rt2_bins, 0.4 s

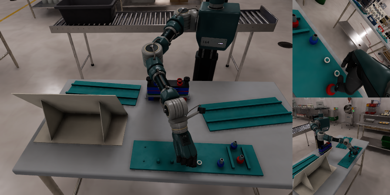R 730 -18 39, -1 -1 -100, 82 57 -2, 13, tips 14 26 106, 18 64 108, 6 44 74, -10 40 66, -22 39 59. Base. Camera 1182 -18 751, -71 -24 -66, -29 96 -4

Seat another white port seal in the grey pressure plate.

0 129 128 127 128 128 128 245 129 130 128 128 123 128 128 128 128 128 128 128 128 128 128 128 128 128
